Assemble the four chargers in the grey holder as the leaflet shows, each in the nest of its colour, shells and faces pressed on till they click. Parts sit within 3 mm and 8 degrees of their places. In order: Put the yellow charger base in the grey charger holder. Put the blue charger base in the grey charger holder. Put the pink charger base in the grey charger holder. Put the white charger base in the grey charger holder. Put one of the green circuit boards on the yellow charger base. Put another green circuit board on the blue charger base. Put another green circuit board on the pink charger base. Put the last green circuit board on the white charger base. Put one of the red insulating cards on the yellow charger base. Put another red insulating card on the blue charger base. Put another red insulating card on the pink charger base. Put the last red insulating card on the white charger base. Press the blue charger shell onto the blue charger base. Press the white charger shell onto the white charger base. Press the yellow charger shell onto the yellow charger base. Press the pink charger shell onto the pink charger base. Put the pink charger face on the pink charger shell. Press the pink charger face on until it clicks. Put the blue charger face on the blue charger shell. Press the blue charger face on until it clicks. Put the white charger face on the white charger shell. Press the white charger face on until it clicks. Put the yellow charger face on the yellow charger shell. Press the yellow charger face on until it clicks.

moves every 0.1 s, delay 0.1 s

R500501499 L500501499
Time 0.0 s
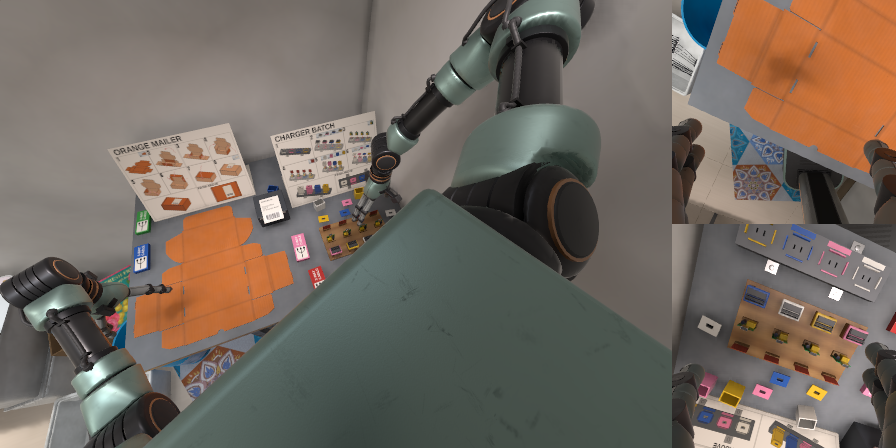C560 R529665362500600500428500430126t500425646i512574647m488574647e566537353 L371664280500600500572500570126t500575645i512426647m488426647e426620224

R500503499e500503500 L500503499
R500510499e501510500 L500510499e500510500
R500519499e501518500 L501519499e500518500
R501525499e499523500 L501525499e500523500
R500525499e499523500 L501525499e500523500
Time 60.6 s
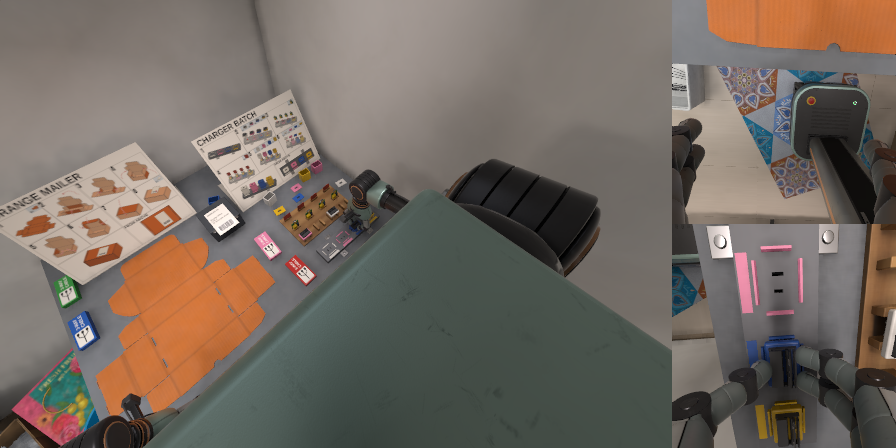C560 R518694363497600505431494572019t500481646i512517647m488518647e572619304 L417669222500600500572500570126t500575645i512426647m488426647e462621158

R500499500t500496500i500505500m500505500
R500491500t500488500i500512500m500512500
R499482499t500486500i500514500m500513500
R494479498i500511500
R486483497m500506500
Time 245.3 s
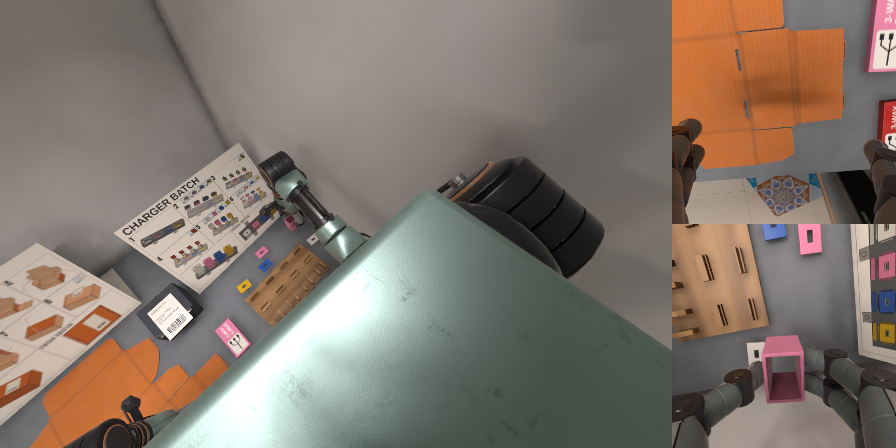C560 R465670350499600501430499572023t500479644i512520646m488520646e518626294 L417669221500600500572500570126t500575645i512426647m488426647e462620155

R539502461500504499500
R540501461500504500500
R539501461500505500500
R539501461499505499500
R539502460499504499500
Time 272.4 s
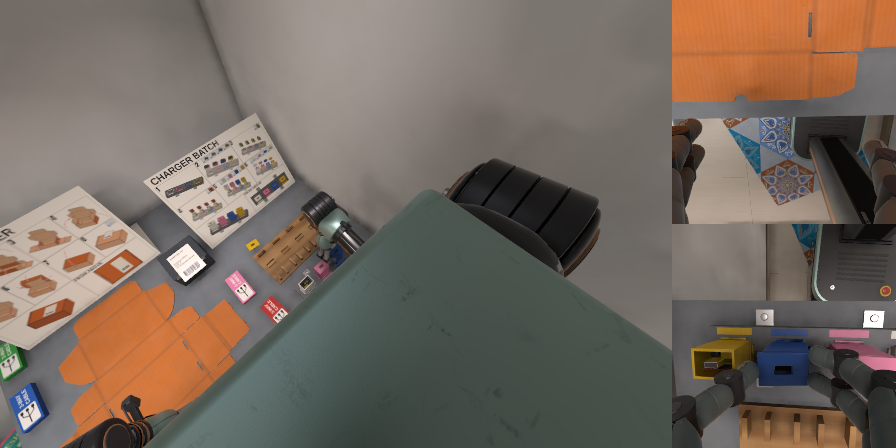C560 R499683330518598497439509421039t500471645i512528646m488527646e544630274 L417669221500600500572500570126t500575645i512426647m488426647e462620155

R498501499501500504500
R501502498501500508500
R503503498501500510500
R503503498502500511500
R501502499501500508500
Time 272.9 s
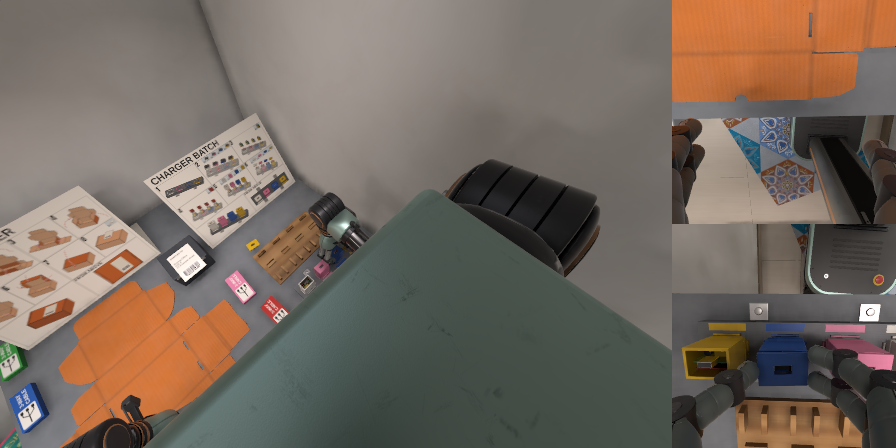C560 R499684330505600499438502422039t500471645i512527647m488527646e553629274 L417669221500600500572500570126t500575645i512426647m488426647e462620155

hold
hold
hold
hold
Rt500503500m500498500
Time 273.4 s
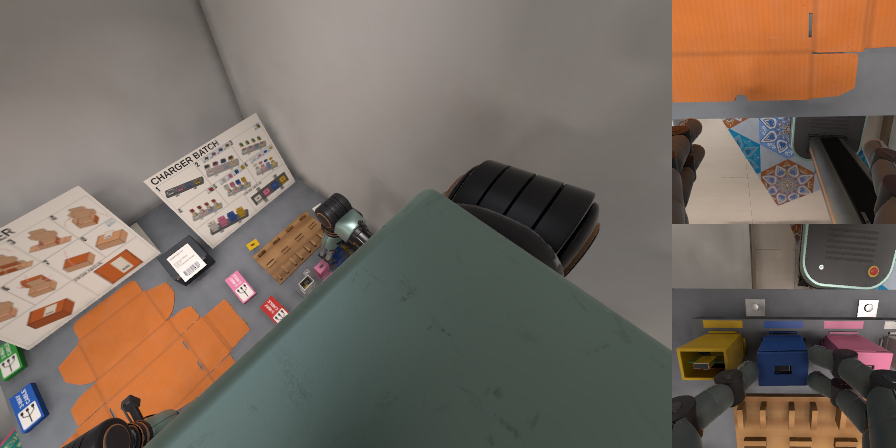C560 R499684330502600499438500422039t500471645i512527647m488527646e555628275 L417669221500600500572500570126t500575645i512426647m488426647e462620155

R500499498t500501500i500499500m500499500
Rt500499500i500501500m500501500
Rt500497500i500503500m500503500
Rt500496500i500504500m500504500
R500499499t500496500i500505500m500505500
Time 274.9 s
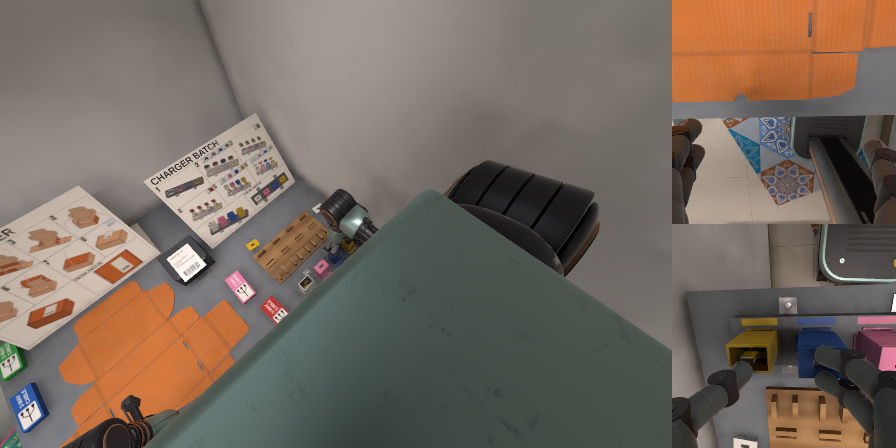C560 R504681336506600508435510424050t500465645i512533646m488533646e559628278 L417669221500600500572500570126t500575645i512426647m488426647e462620156

Ri500502501m500502501
R502511501i500504502m500504502
Ri500505503m500505503
Ri500506503m500506503
R502509501t500504500i500500502m500499502
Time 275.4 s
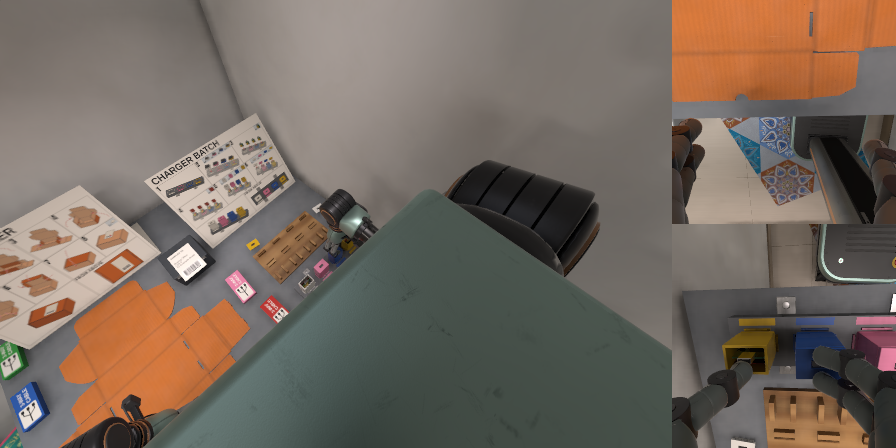C560 R504682337506600507435509424048t500465645i512531645m488531645e559628279 L417670222500600500572500570126t500575645i512426647m488426647e462620157

R500500504502502499500i500499501m500499501
R497491509502506499500t500515497i500491499m500491499
R491489521502518500500t500524492i500481496m500481496
R487492528501531501500t500524492i500481495m500480495
R484496532500538502500t500490503i500506502m500506502
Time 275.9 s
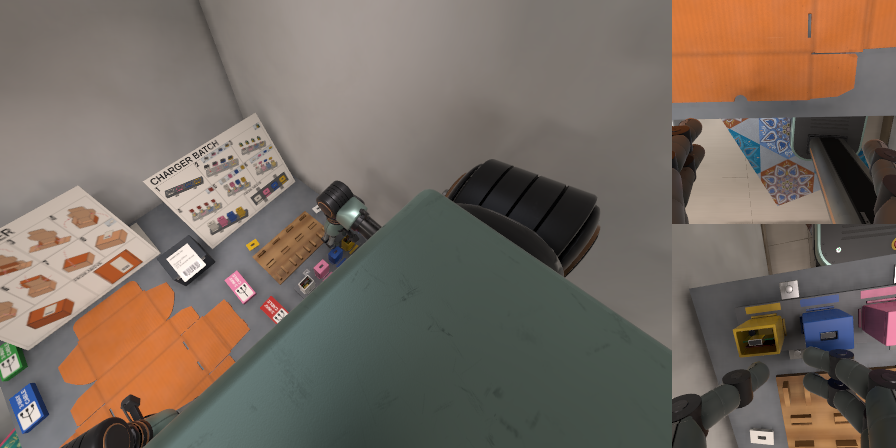C560 R502679342507600507424510436017t500484641i512519644m488519644e557628282 L417669221500600500572500570126t500575645i512426647m488426647e462620155

R483498534500540503500
R484499534500539503500
R484500535501539503500
R484500535501539503500
R484500534500539503500
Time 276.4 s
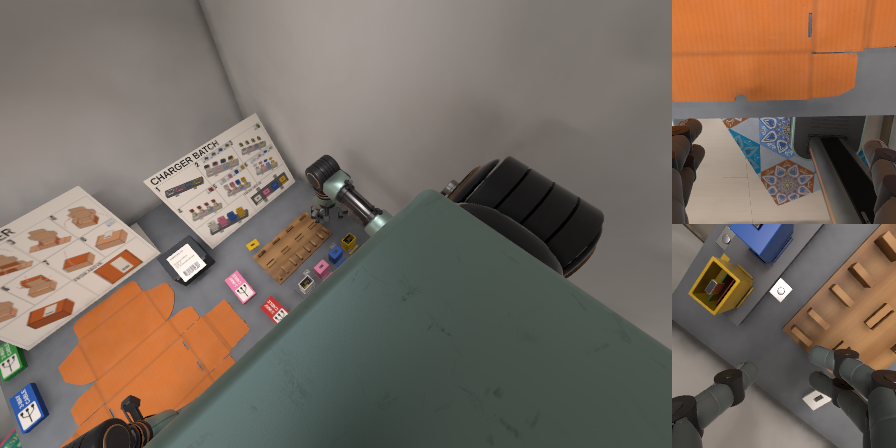C560 R493678360505600503400505500041t500470645i512528646m488528647e546626300 L417669221500600500572500570126t500575645i512426647m488426647e462620155

R484499535500540503500
R484500534501540503500
R484502533501538503500
R485506532501536503500
R489519524501525502500
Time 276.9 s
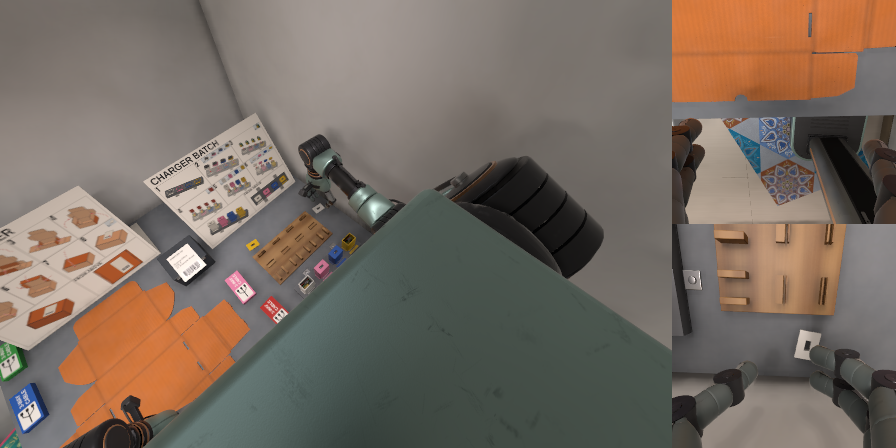C560 R485679378501600500424501565041t500470646i512529646m488529647e535621314 L417669221500600500572500570126t500575645i512426647m488426647e462620155

R493533514501513501500
R497537505
R499531500
R501517498
hold
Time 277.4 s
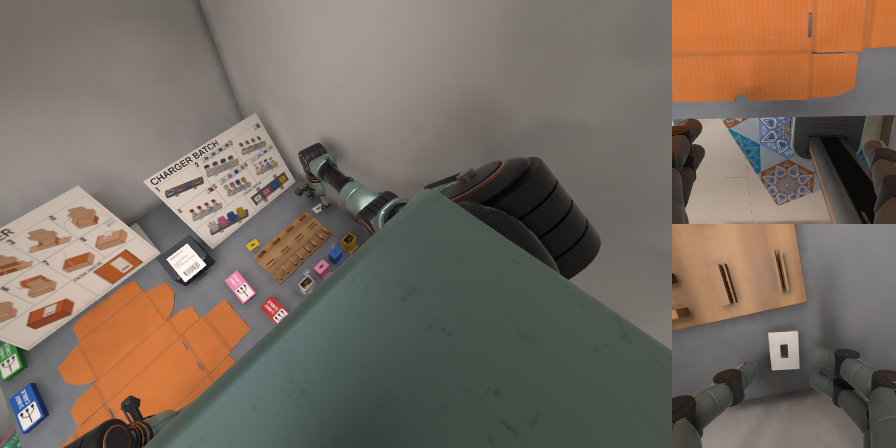C560 R482693384500600500437500577042t500470646i512529646m488529647e526617319 L417669221500600500572500570126t500575645i512426647m488426647e462620154

R500500498
R500500498500500500500
hold
hold
R500507498
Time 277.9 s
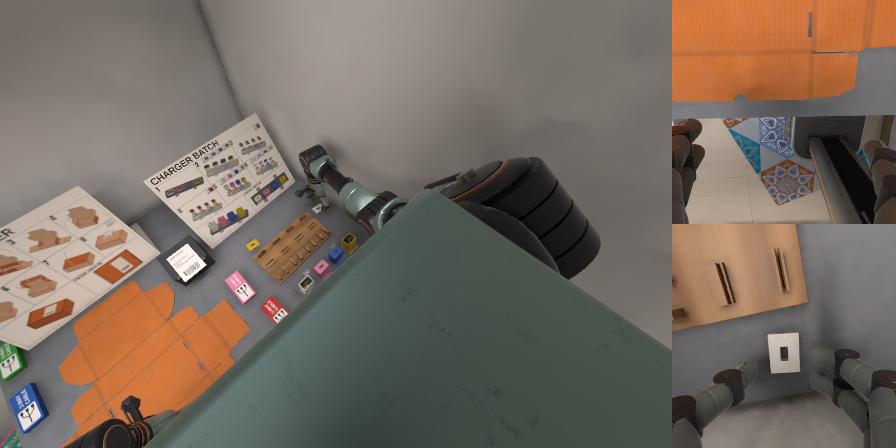C560 R482694384500600500436500577042t500470646i512529646m488529647e526617319 L417669221500600500572500570126t500575645i512426647m488426647e462620155

R500514498501500501500
R499517498
R499514498
R499508498501499500500
hold
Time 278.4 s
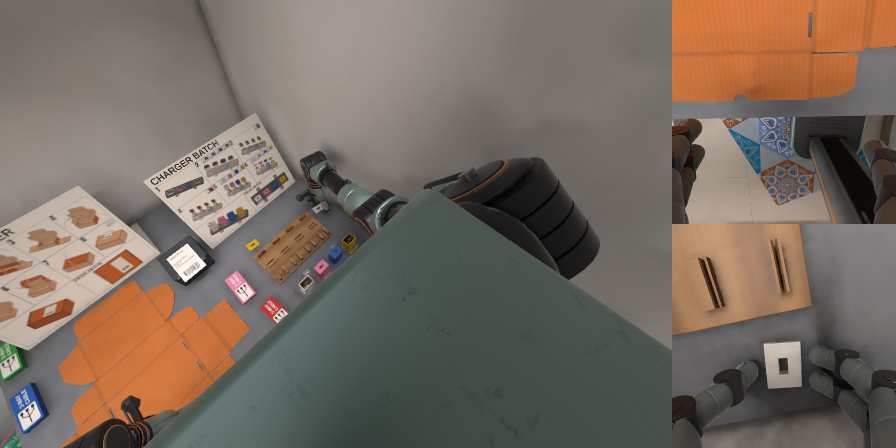C560 R482700384499600501436499577042t500470646i512529646m488529647e524616320 L417669221500600500572500570126t500575645i512426647m488426647e462620155

hold
Rt500504500i500496500m500496500
Rt500505500i500495500m500495500
Rt500505500m500495500
Rt500505500i500495500m500495500
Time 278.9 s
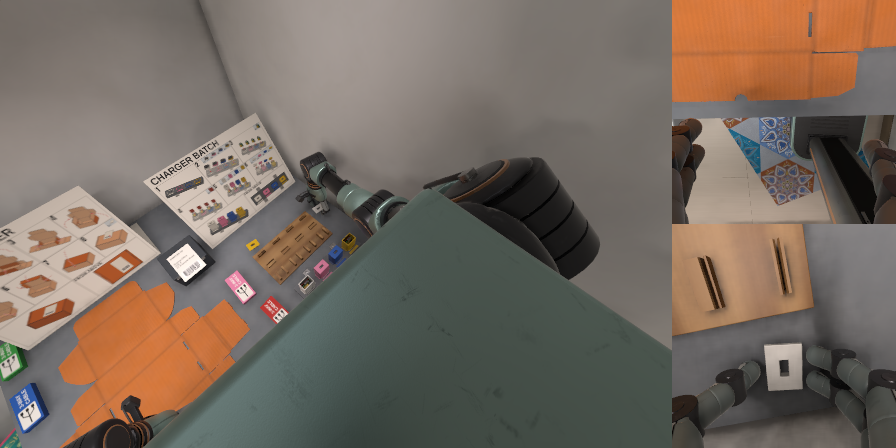C560 R482700384499600501436499577036t500472646i512525646m488525647e524616320 L417669221500600500572500570126t500575645i512426647m488426647e462620155

Rt500501500i500499500m500499500
Rt500505499i500497499m500497499
Rt500505498i500497499m500497499
Rt500505499
hold
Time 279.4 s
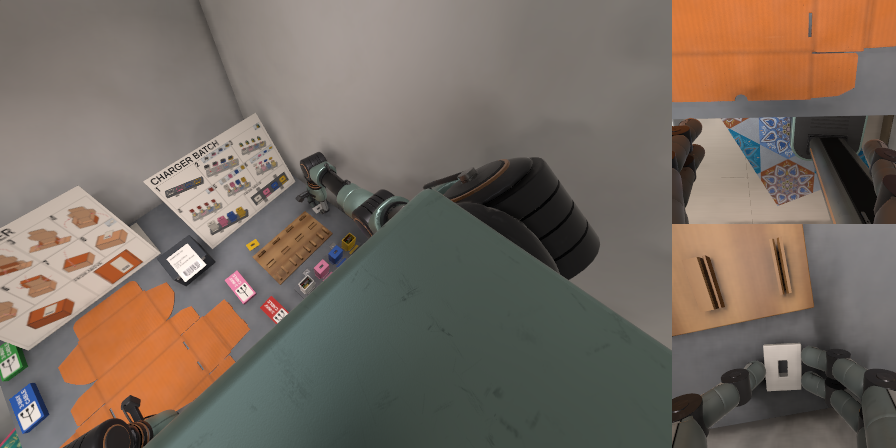C560 R482701384499600501436499577027t500477645i512522646m488521646e524616320 L417669221500600500572500570126t500575645i512426647m488426647e462620155

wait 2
Rm500497500
hold
Ri500497500
R500498498t500503499
R500488498
R500476499
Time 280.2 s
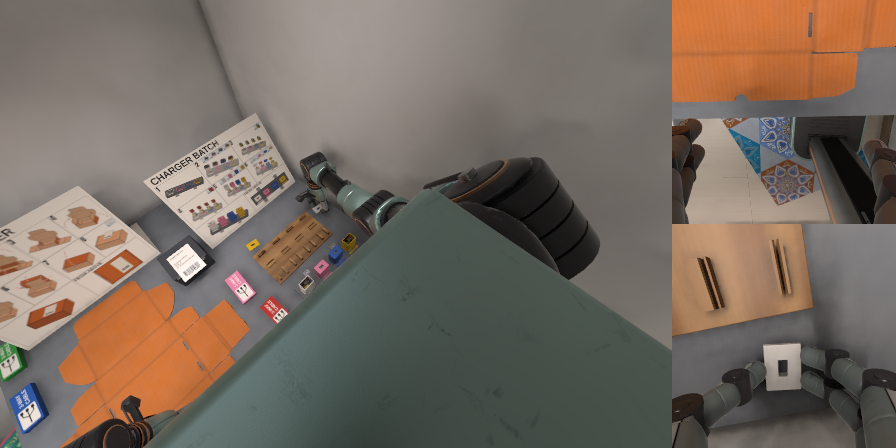C560 R482700384499600501436499577027t500477645i512521646m488521647e524616320 L417669221500600500572500570126t500575645i512426647m488426647e462620155

R501462498
R502454494
R505456482500501500500
R508466468
R511480455499501500500
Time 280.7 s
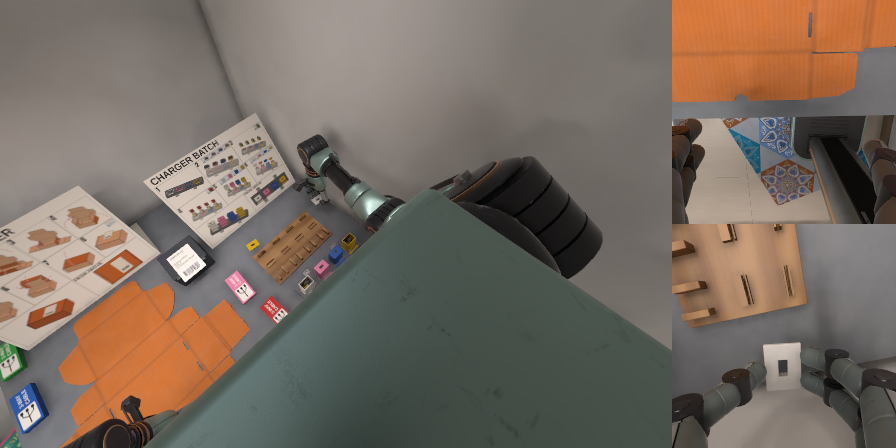C560 R483680380499600502436498577027t500477645i512521646m488521647e531619316 L417669221500600500572500570126t500575645i512426647m488426647e462620154

R513492449499501500500
R513500445499502499500
R513501446
R513501446499502499500
R513501447
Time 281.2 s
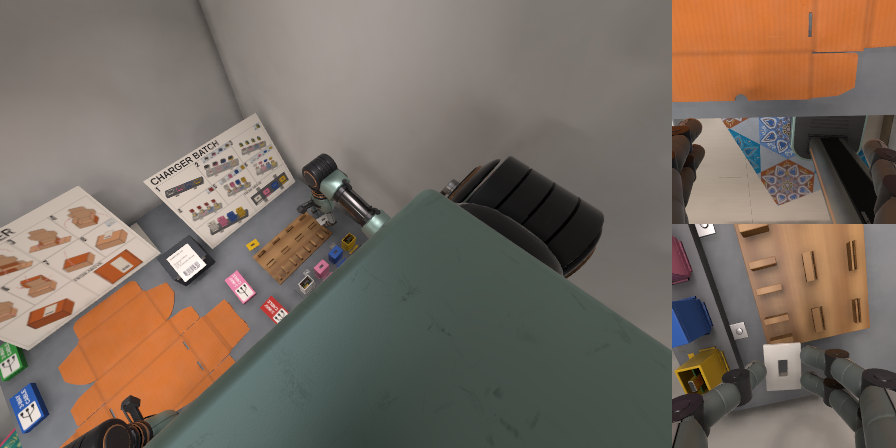C560 R489676355499600502438498578027t500477645i512521646m488521647e545627299 L417669221500600500572500570126t500575645i512426647m488426647e462620155

R513502446499502500500
R513502446
R513501446499501500500
R513501449499501499500
R510505460
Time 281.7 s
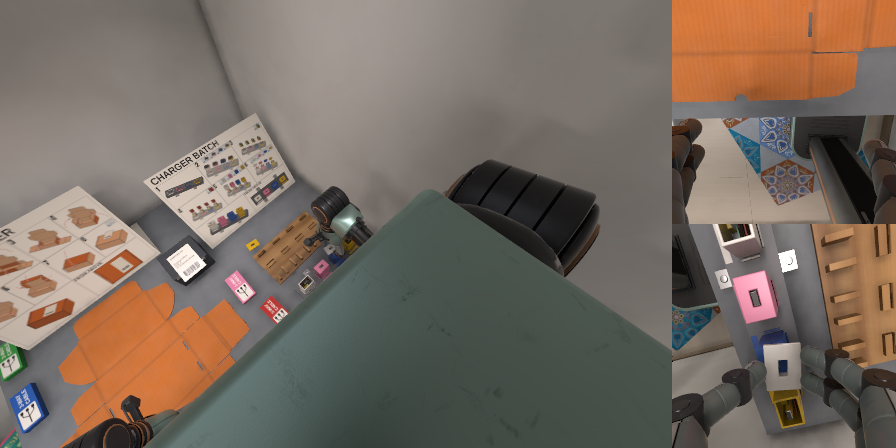C560 R496677328499600501440499580027t500477645i512521646m488521647e553629275 L417669221500600500572500570126t500575645i512426647m488426647e462620155

R506509472
R503508485500501500500
hold
R500501499500500500500 L500501499
R500500499
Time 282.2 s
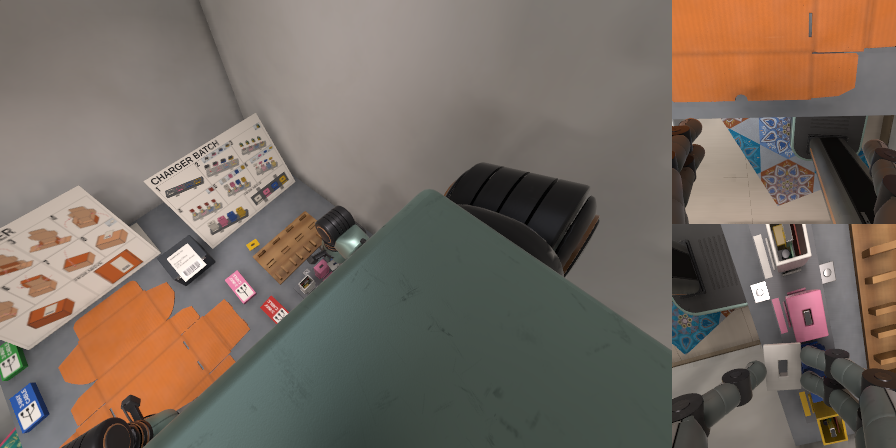C560 R499679318500600500441500581027t500477645i512521646m488521647e554627260 L417669221500600500572500570126t500575645i512426647m488426647e462620156

B500500501
B499503511
B496508528
B493514546
B491517556
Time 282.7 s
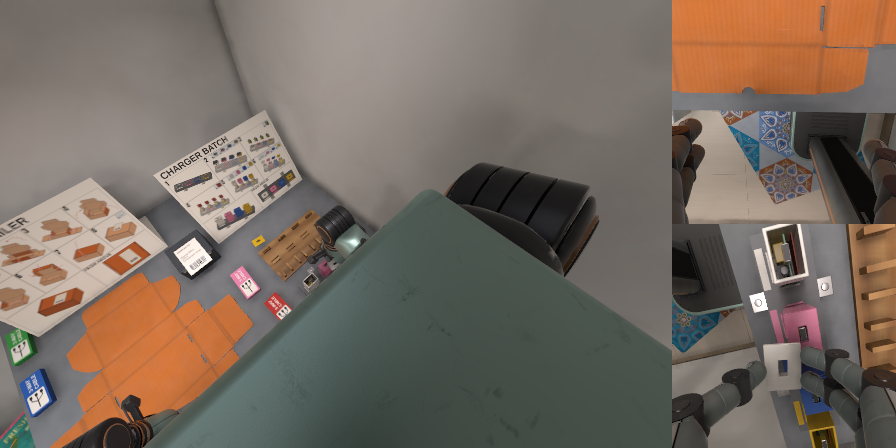C560 R499679318500600500441500581027t500477645i512521646m488521647e554627259 L417669220500600499572500570126t500575645i512426647m488426647e461620155

B490518558
B491515548
B495510531
hold
hold
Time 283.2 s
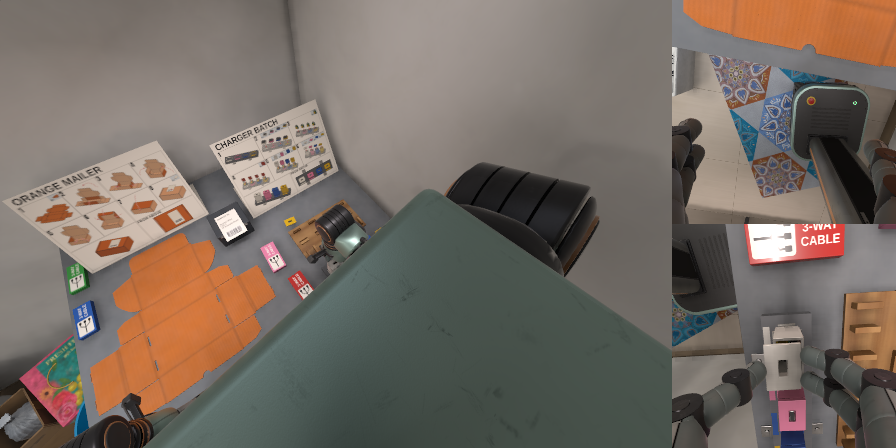C560 R499679320500600501441500581027t500477645i512521646m488521647e554628264 L417670223500600500572500570126t500575645i512426647m488426647e462621160

hold
hold
Rt500503500i500497499m500496499
hold
hold
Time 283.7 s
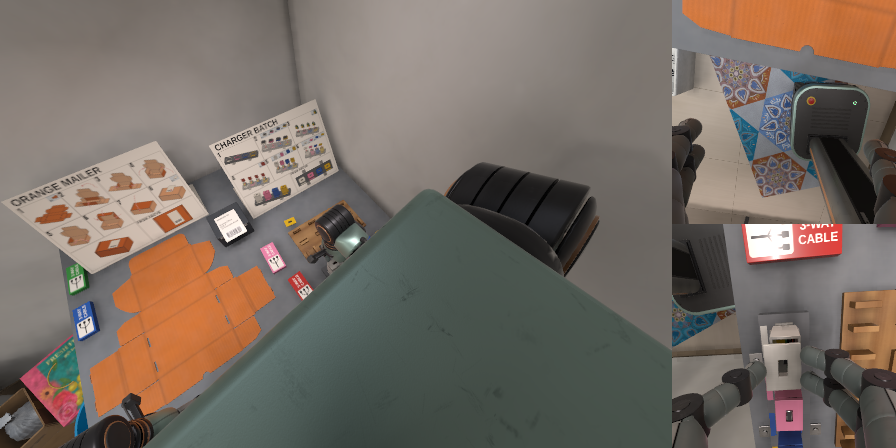C560 R499679320500600500441500581027t500477645i512521646m488521646e554627263 L417670222500600500572500570126t500575645i512426647m488426647e462621159

hold
hold
hold
R500505502500499499500
R500509504500499498500
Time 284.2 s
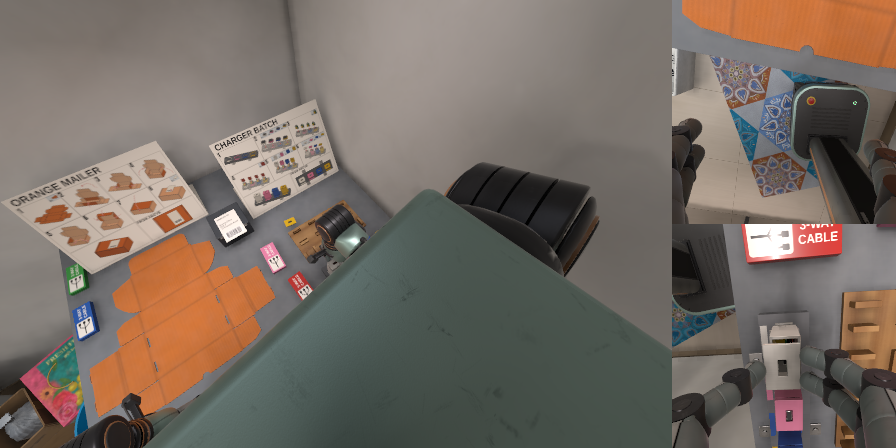C560 R499679320500600500441500581027t500477646i512521646m488520646e554627263 L417670222500600500572500570126t500575645i512426647m488426647e462621158

R500508503t500504499
R500504501
Rm500497499
hold
hold
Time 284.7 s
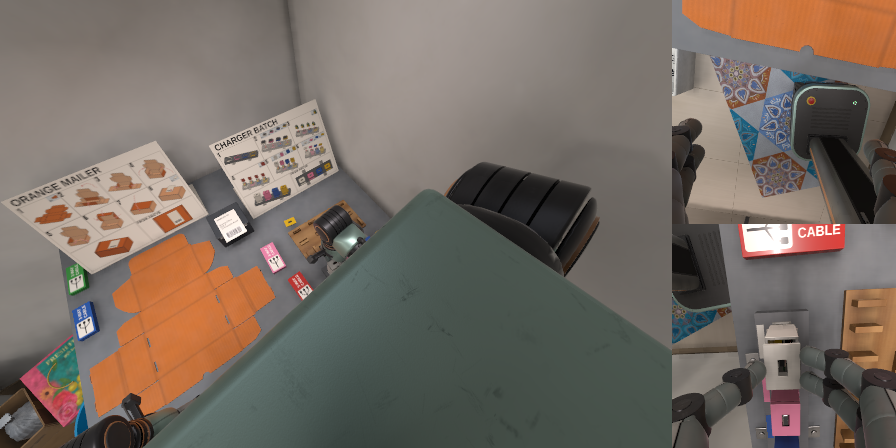C560 R499681321502600500440501580026t500477646i512521646m488520646e553628264 L417670222500600500572500570126t500575645i512426647m488426647e462621158

hold
R500502501
hold
hold
R500501500
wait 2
R501502499502499508500
R502502498504499514500
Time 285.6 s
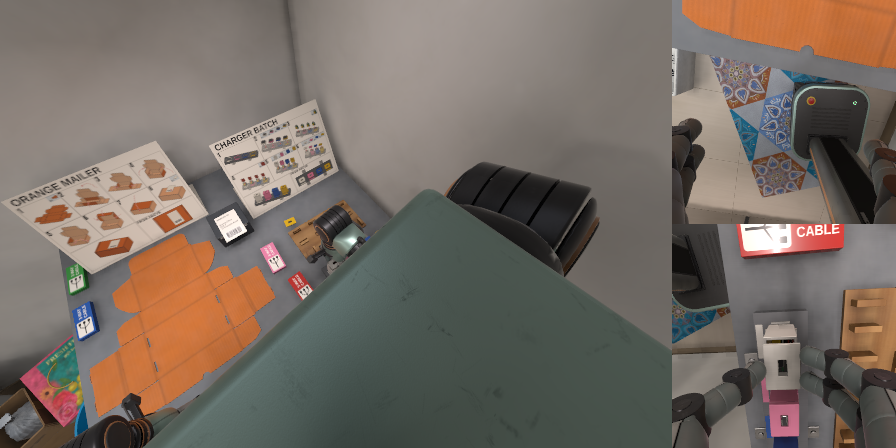C560 R498682321501600501440500580026t500477646i512521646m488520646e553628264 L417670222500600500572500570126t500575645i512426647m488426647e462621158

R503503498504499513500
R502505499503500508500
hold
hold
R501501500
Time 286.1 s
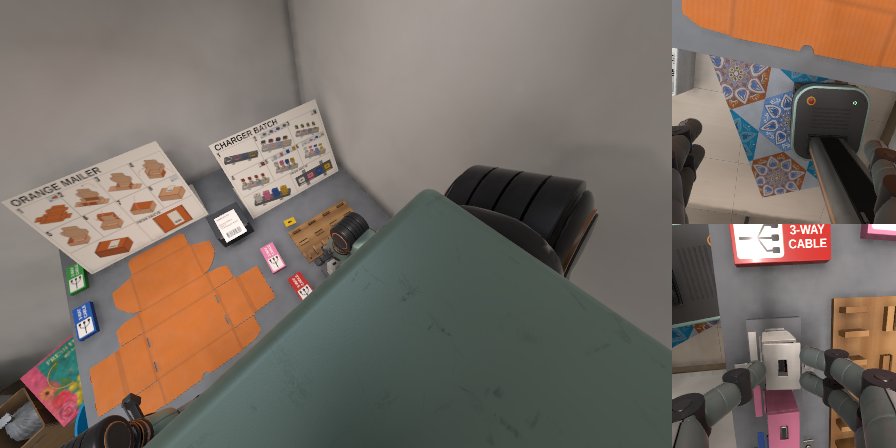C560 R499683321485599506441486579026t500477646i512521646m488520646e565624263 L417669222500600500572500570126t500575645i512426647m488426647e462621158

R502502499
R502502499498500496500
R500503500497500493500
R498503501496500490500
R498504501496500489500
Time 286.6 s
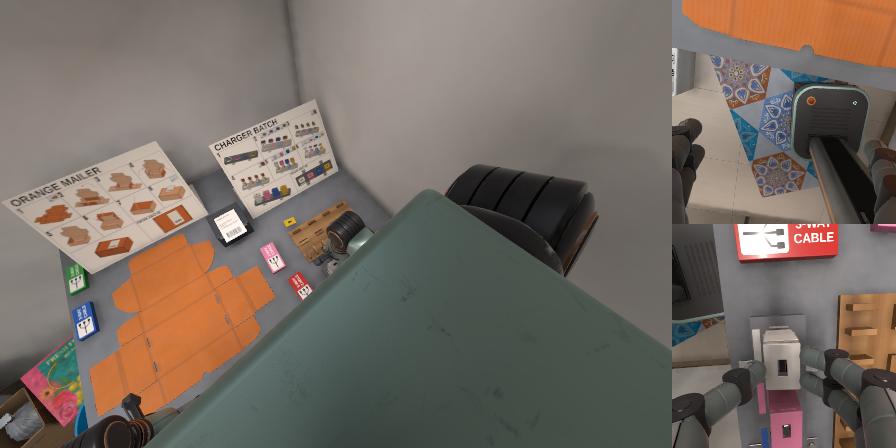C560 R499684321491600503440492580026t500477646i512521646m488520646e562626264 L417669222500600500572500570126t500575645i512426647m488426647e462621158

hold
R500502500499500497500
hold
R500501500
Rt500503499i500498500m500498499
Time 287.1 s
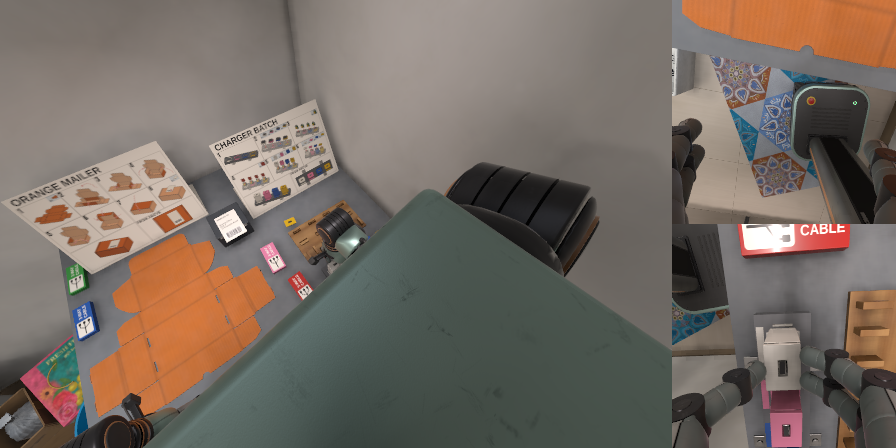C560 R499684321500600500440500580026t500477646i512521646m488520646e554628265 L417670222500600500572500570126t500575645i512426647m488426647e462621158

Rt500501500i500499500m500499500
R500500500t500499500i500501500m500501500
Rt500498500i500502500m500502500
Rt500497500i500504500m500504500
Rt500496500i500505500m500505500
R500499500t500495500i500506500m500506500
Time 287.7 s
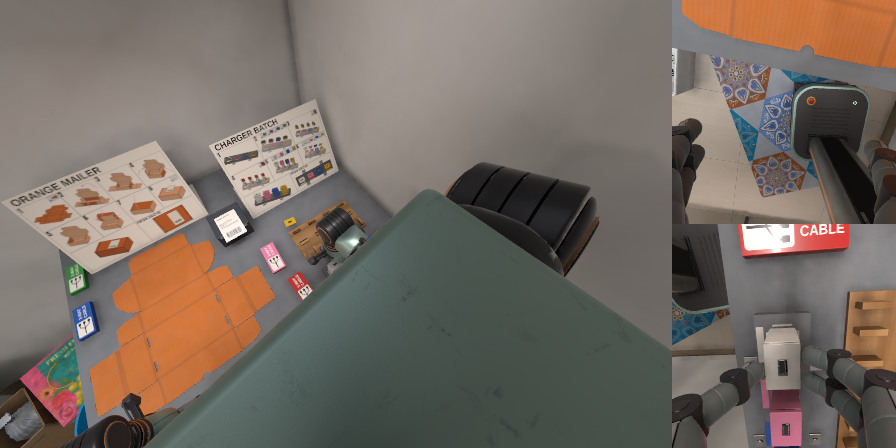C560 R499684321500600500440500580032t500474646i512524646m488523646e554628264 L417670222500600500572500570126t500575645i512426647m488426647e462621158

R501495499500501500500m500505500
R502491497
R505493493500501500500
R508496489
R509501486
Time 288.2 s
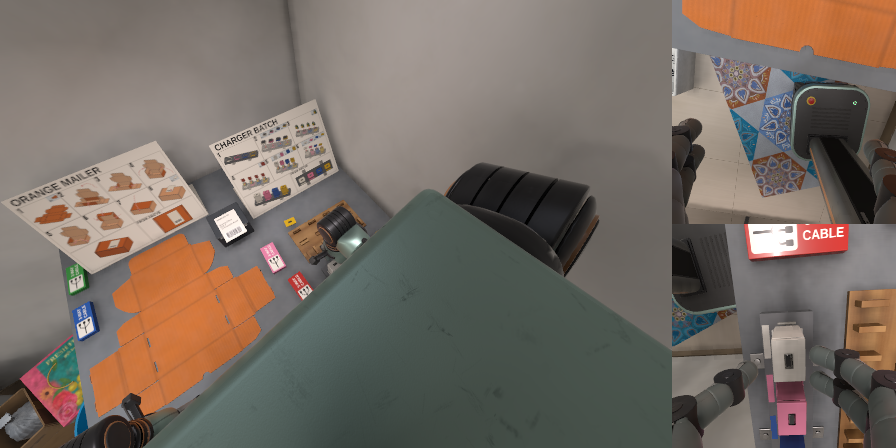C560 R500681319500600500441500580042t500470646i512529646m488529646e555627263 L417670222500600500572500570126t500575645i512426647m488426647e462621158

R508504487
R505509492
R502511497
R501512500
R501514499
